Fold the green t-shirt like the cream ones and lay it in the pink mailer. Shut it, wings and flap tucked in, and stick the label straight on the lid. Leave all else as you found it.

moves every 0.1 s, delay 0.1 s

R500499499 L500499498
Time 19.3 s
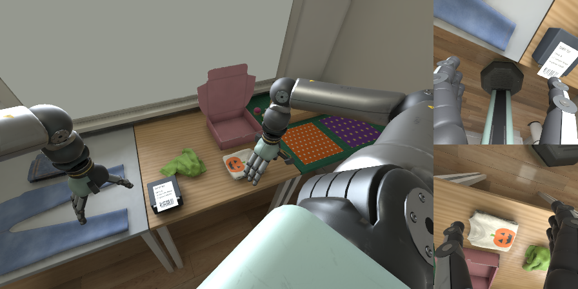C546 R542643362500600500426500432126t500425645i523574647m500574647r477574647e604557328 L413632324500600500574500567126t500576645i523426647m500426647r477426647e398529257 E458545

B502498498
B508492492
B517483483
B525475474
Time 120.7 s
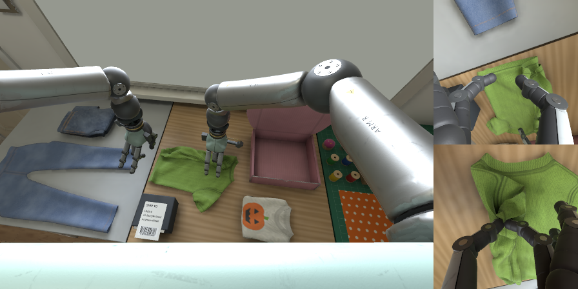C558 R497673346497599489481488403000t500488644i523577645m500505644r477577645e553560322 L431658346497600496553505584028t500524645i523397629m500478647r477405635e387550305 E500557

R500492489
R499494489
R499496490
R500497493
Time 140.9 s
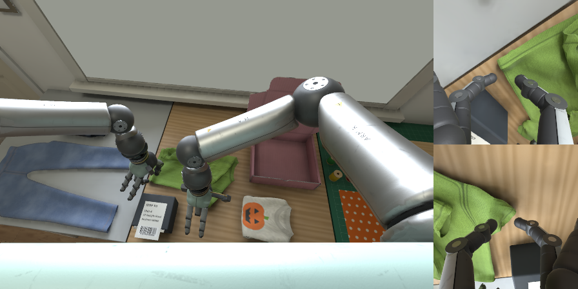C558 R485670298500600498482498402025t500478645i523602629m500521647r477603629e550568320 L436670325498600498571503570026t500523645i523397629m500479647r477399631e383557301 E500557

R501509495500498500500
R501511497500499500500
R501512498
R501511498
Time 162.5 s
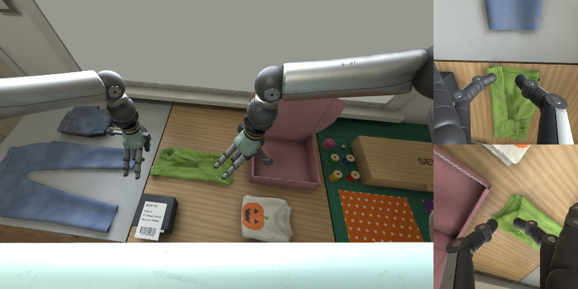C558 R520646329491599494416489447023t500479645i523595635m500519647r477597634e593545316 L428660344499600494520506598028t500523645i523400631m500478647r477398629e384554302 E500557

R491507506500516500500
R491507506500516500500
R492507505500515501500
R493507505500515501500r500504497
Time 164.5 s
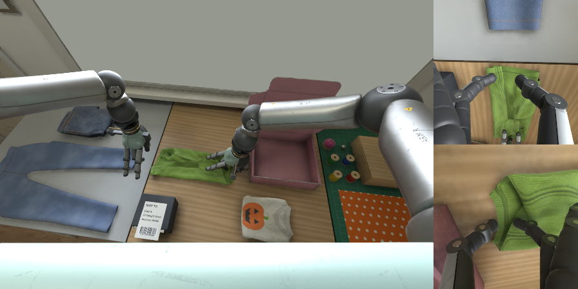C558 R513678335487599501402487515021t500480644i523595635m500519647r477603629e584569316 L428660344499600494520506598028t500523645i523400631m500478647r477398629e384554302 E500557

R501503499
Rt500498501
Rt500500501i500507494m500498500
R499503499t500501500m500496499r500499501
Rt500504499i500504496m500491497r500496504
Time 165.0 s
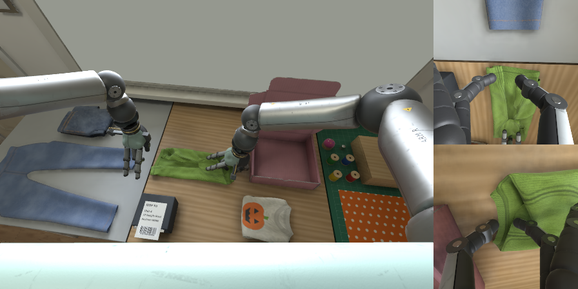C558 R513679336488599502402488515020t500481644i523597634m500519647r477603629e584569316 L428660345499600494520506598028t500523645i523400631m500478647r477398629e384554303 E500557

R498503500t500510497i500499500m500484494r500494505
R497503499t500510497i500496503m500485494r500494505
R497502499t500512496i500496503m500484493r500494505
R498500499t500511496i500497502m500487494r500494505
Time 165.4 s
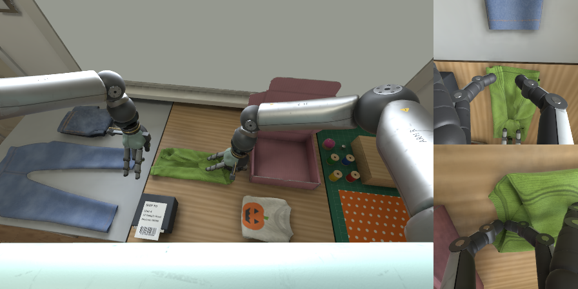C558 R512679336488599501402488515000t500489641i523593637m500504641r477597634e583570316 L428660344499600494520506598028t500523645i523400631m500478647r477398629e384554303 E500557

R498499499t500510497i500498501m500488495r500493505
R498499499
R498499499t500510496i500501499m500487494
R498500499t500511496m500486493r500496502
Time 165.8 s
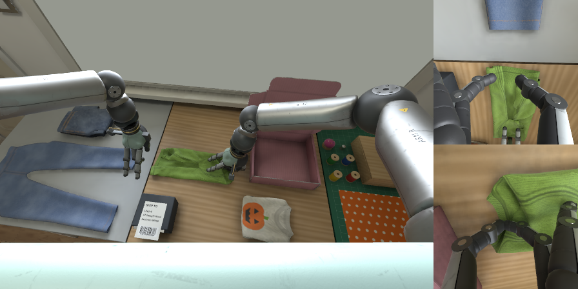C558 R511679336487599502402487515000t500491642i523585642m500503642r477589640e582570316 L428660344499600494520506598028t500523645i523400631m500478647r477398629e384554302 E500557

Rr500496502
R499500500r500495503
R499500500m500485493r500495503
Rt500511495
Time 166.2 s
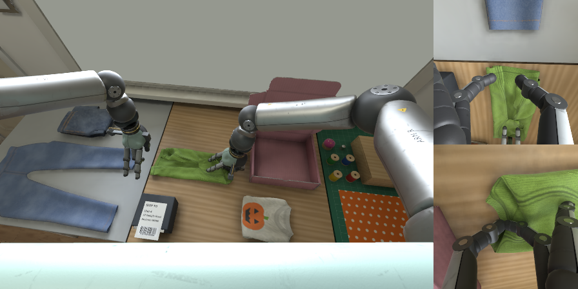C558 R511679336487599502402487515000t500491642i523584643m500503642r477585642e582570316 L428660344499600494520506598028t500523645i523400631m500478647r477398629e384554303 E500557

Rr500498501
Rt500512495m500484492
Rr500499500
hold
Rr500498501
Rm500483491r500497501
R500500499
R500497499
R500493499r500499500
R500489499t500513494
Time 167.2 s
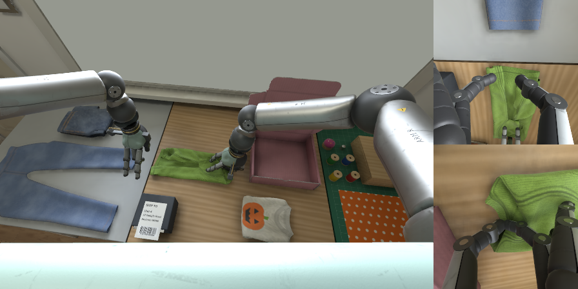C558 R510679336487599501402487515000t500491643i523584643m500503643r477578645e582570316 L428660344499600494520506598028t500523645i523400631m500478647r477398629e384554302 E500557

R500488499
R500489499
R500491499
R500494499t500497502i500519486m500505504r500525484
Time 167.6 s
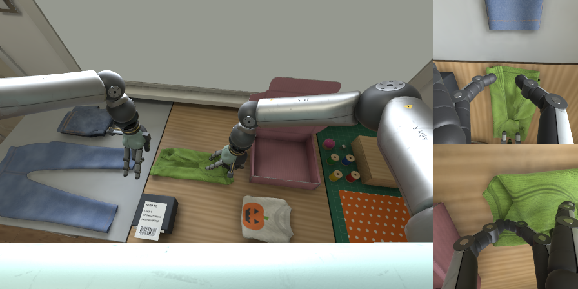C558 R510674336487599502402487515000t500491643i523584643m500503643r477578645e583567317 L428660344499600494520506598028t500523645i523400631m500478647r477398629e384554302 E500557

Rt500501502m500502504
Rm500500502
Rt500504500
Rt500501499
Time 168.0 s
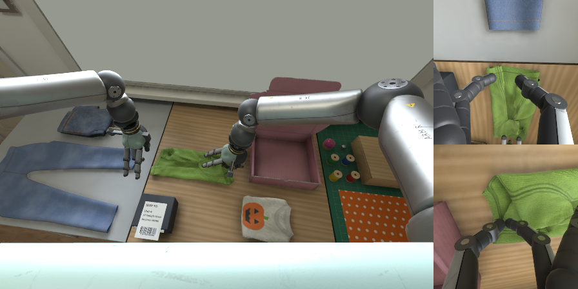C558 R510673336487599502402487515000t500490645i523600631m500506647r477600631e583567317 L428660344499600494520506598028t500523645i523400631m500478647r477398629e384554302 E500557

R500500500500500496500t500497499m500502499
R500500500499500493500t500491500m500509500
R499499500499500495500t500488500m500514500
Rt500489500m500513500
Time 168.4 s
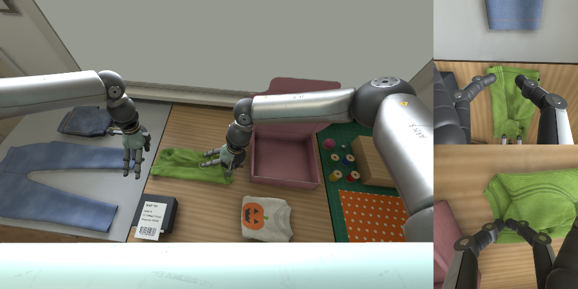C558 R510673336492600501401492515002t500488645i523603629m500508646r477602629e578566318 L428660344499600494520506598028t500523645i523400631m500478647r477398629e384554302 E500557

Rm500508500
hold
R501502499
R501505499
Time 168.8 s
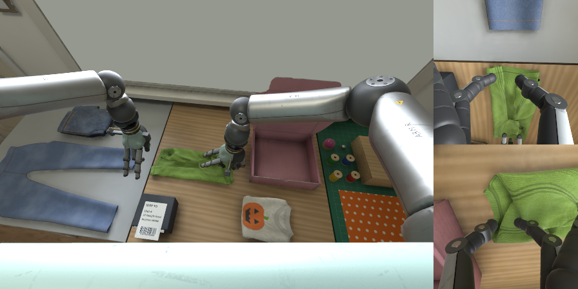C558 R510673336494600501401494515025t500478645i523603629m500521646r477602629e577566318 L428660344499600494520506598028t500523645i523400631m500478647r477398629e384554302 E500557

R501507499
R501507499
R501508499
R501508499
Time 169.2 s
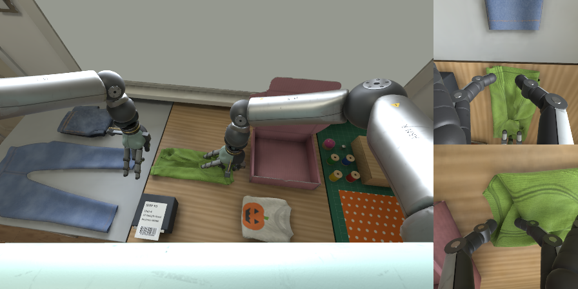C558 R510676336494600500401494515026t500477645i523603629m500521647r477602629e577568318 L428660344499600494520506598028t500523645i523400631m500478647r477398629e384554302 E500557

R500507499
R500506499
hold
Rt500501501m500500501
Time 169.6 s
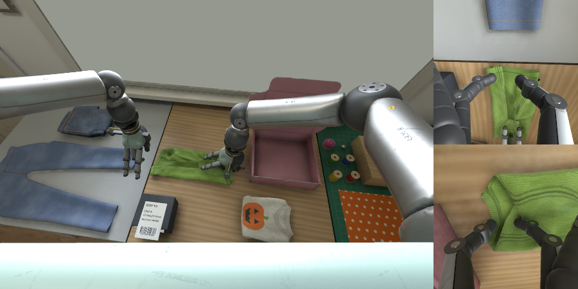C558 R510679336494600501401494515025t500477645i523603629m500520646r477602629e576570318 L428660344499600494520506598028t500523645i523400631m500478647r477398629e384554303 E500557

Rt500502500m500497500
R500504499t500508498i500497502m500488497r500496503
Rt500514495i500494505m500480492r500494505
Rt500515495i500492507m500479492r500494505
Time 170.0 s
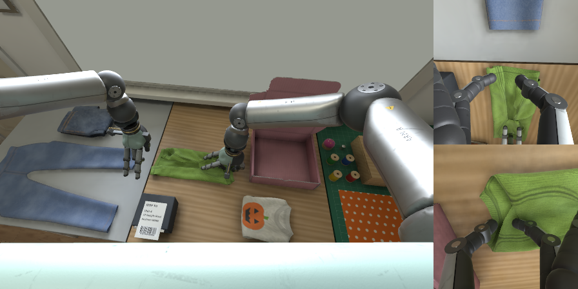C558 R509679336494600501401494515016t500480644i523600632m500514644r477600631e576570318 L428660345499600494520506598028t500523645i523400631m500478647r477398629e384554303 E500557

Rt500512496i500494505r500494505
R500501499t500506499i500495503m500494499r500494505
Ri500496503m500495499r500493505
Rt500505499m500496499r500493504
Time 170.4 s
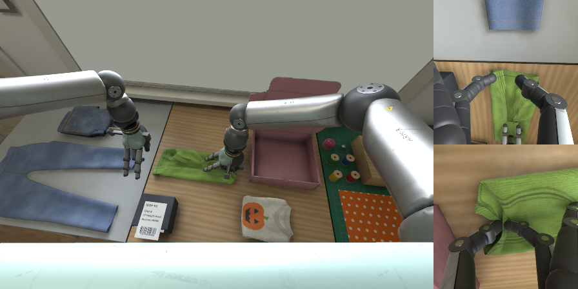C558 R509679336494600501401494515000t500487642i523590639m500505642r477593637e576570318 L428660344499600494520506598028t500523645i523400631m500478647r477398629e384554303 E500557

R499501499t500508498m500491497r500493504
Rr500493504
R499502499t500511496m500487494r500493504
R499502499t500513495i500499500m500486493r500493504
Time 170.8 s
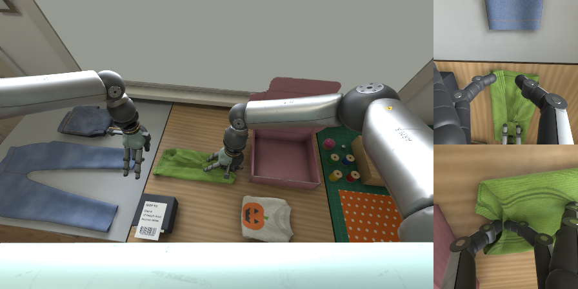C558 R509679336494600501401494515000t500487643i523590640m500504642r477585642e575570318 L428660345499600494520506598028t500523645i523400631m500478647r477398629e384554303 E500557

Rr500494503
R498502499
Rt500513495i500496502m500485493
Ri500494503
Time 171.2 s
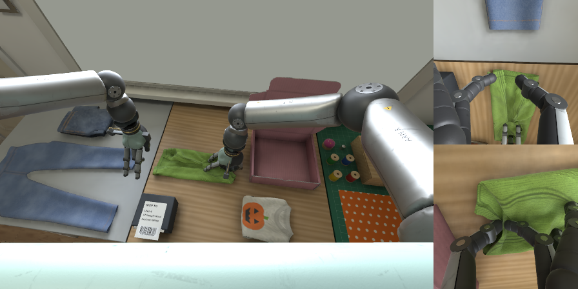C558 R509679336494600501401494515000t500488643i523588640m500505642r477580644e575570318 L428660345499600494520506598028t500523645i523400631m500478647r477398629e384554303 E500557

Ri500494503
Ri500494503
Rt500514494i500495502
Ri500496502
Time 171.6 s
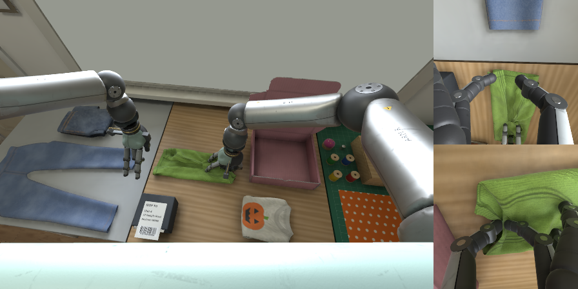C558 R509679336494600501401494515000t500488643i523581644m500505643r477579645e575570318 L428660345499600494520506598028t500523645i523400631m500478647r477398629e384554303 E500557

hold
Rm500484492
hold
R500502499
R500498499
R500492499e500493502
R500485499
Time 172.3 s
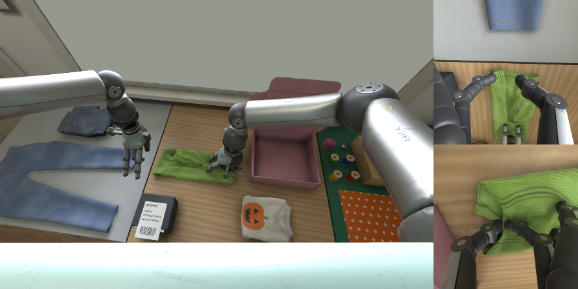C558 R509679336494600500401494515000t500488643i523578645m500505643r477579645e575570318 L428660344499600494520506598028t500523645i523400631m500478647r477398629e384554303 E500557

R500480499501500501500
R499479499501500503500r500499500
R498480499500500504500
R496482500500500504500
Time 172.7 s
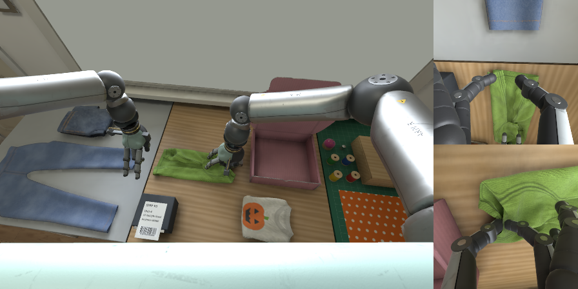C558 R508672336492600501401492515000t500488643i523578645m500505643r477578645e578565318 L428660344499600494520506598028t500523645i523400631m500478647r477398629e384554302 E500557

R495484501501500503500
R496489500500500502500
R498495499500500501500
hold
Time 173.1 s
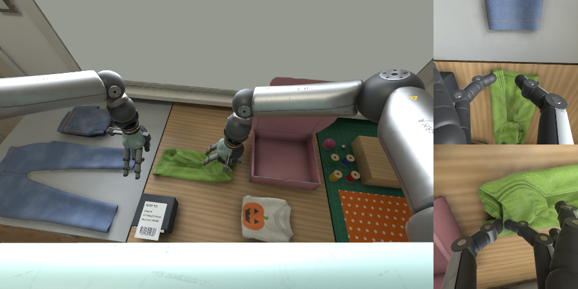C558 R506665337487599502402487515000t500488643i523578645m500505643r477577645e581563318 L428660344499600494520506598028t500523645i523400631m500478647r477398629e384554302 E500557

hold
R497494500 L495496500
R492488501 L490494502
R489486501 L488494503
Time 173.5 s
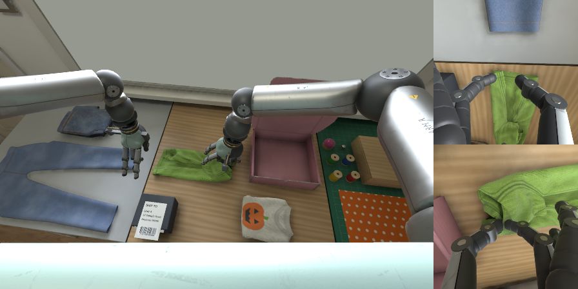C558 R505663337487599502402487515000t500488643i523578645m500505643r477577645e580562318 L426659345499600494520506598028t500523645i523400631m500478647r477398629e384553302 E500557

R488486501 L487494503
R488486501 L486493502
R487487501 L487493502
R486488501e486492504 L487493503
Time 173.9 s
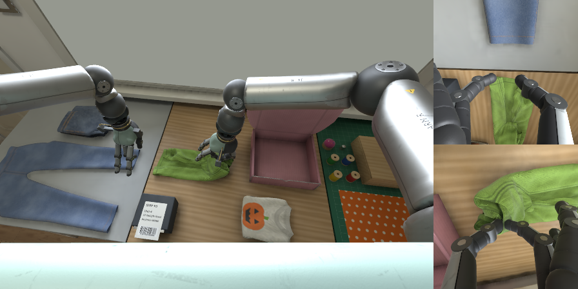C558 R499658338487599502402487514000t500488643i523578645m500505643r477577645e576560320 L421657346499600494520506598028t500523645i523400631m500478647r477398629e381552300 E500557

R485489502 L486493503
R482489503 L484492503
R480490502 L484492503
R479491503 L485492503
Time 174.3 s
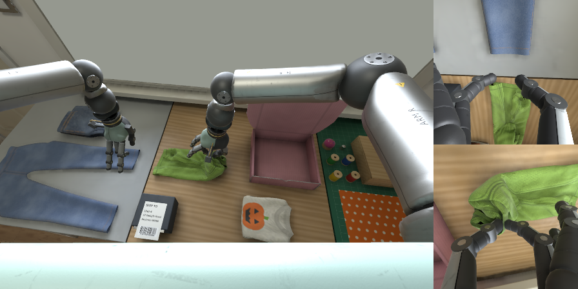C558 R492653339487599502402487515000t500488643i523578645m500505643r477577645e570557322 L414654348499600494520506598028t500523645i523400631m500478647r477398629e379550298 E500557

R477491503 L484492503
R476492503 L484492503
R476494503 L484492503
R476497503500500501500 L485492504
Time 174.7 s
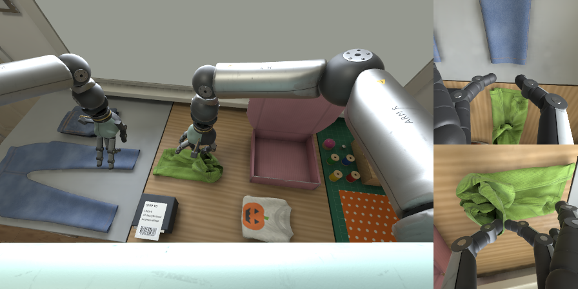C558 R481650341487599502402487514000t500488643i523578645m500505643r477577645e560556323 L407651350499600494520506598028t500523645i523400631m500478647r477398629e377549296 E500557

R476500503501500502500 L485493505
R476503503501500503500 L485494505
R478505503501500503500e480502498 L485494506
R478507503501500503500 L487495506
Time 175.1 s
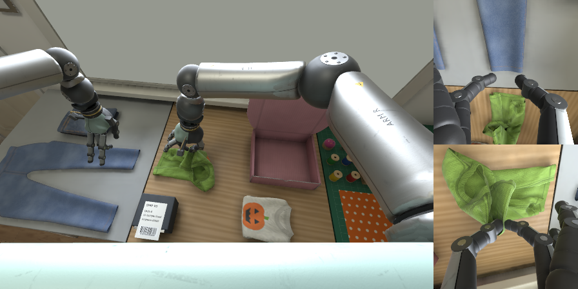C558 R471651342485599502402485515000t500488643i523578645m500505643r477577645e551557322 L400649352499600494520506598028t500523645i523400631m500478647r477398629e376547294 E500557

R479508502501500503500 L489496505
R482509502501500503500 L491497503
R484509502 L494497501
R486509501 L495498500
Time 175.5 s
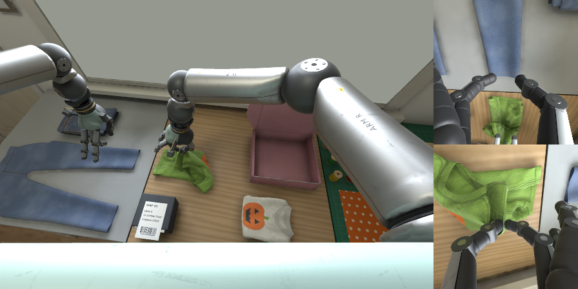C558 R462655344481598503403481514000t500488643i523578645m500505643r477577645e543559321 L395648355499600494520506598028t500523645i523400631m500478647r477398629e376547294 E500557

R486510500500500501500 L496499499
R488511501 L497499499
R489511501 L498499499
R491512501 L499499499
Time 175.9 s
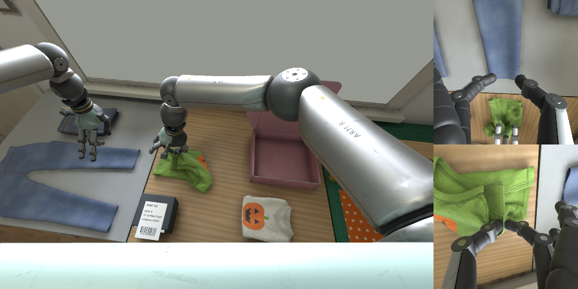C558 R455660345480598503403480514000t500488643i523578645m500505643r477577645e536562319 L393647355499600494520506598028t500523645i523400631m500478647r477398629e376547294 E500557

R492512500 L500499499
R495506500
R499501499
hold
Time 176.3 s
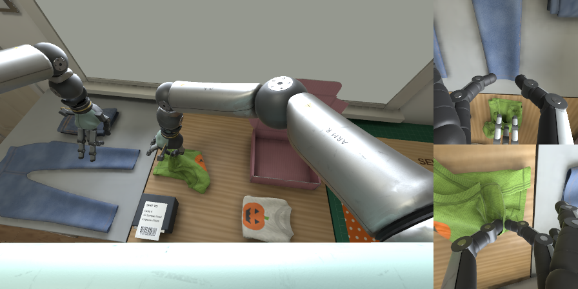C558 R452664345480598503403480514000t500488643i523578645m500505643r477577645e530565316 L392648355499600494520506598028t500523645i523400631m500478647r477398629e376547294 E500557

hold
hold
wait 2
R502499499
hold
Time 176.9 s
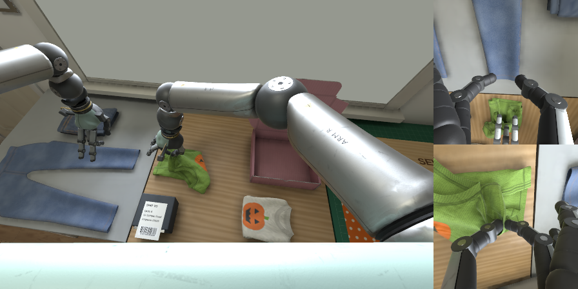C558 R452664345480598503403480514000t500488643i523578645m500505643r477577645e531565316 L392648355499600494520506598028t500523645i523400631m500478647r477398629e376547294 E500557

hold
hold
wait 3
R506491500
R510485501
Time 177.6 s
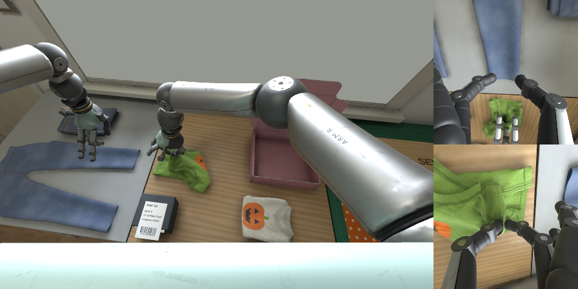C558 R452664345480598503403480514000t500488643i523578645m500505643r477577645e531565316 L392648355499600494520506598028t500523645i523400631m500478647r477398629e376547294 E500557

R513482502
R513483501
R515484501
R516485502
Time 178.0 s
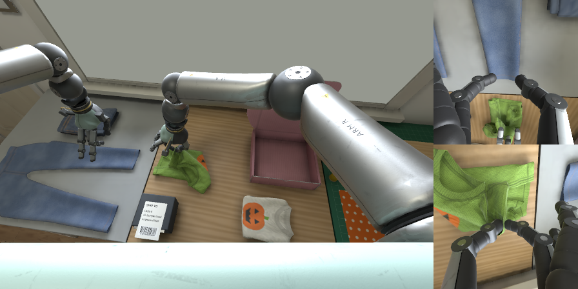C558 R457657346480598503403480514000t500488643i523578645m500505643r477577645e537562319 L392648355499600494520506598028t500523645i523400631m500478647r477398629e376547294 E500557

R519487503500500499500
R521488502499500498500
R524487503499500497500e513488503
R527488503499500497500e513487504
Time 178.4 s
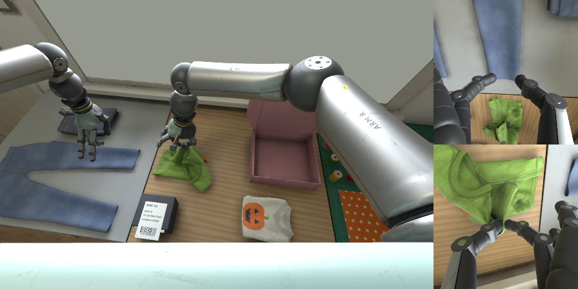C558 R466651348482598503403482515000t500488643i523578645m500505643r477577645e544558321 L392648355499600494520506598028t500523645i523400631m500478647r477398629e376547294 E500557

R528490502500500497500
R529493501500500497500
R530497500
R531500499499500499500
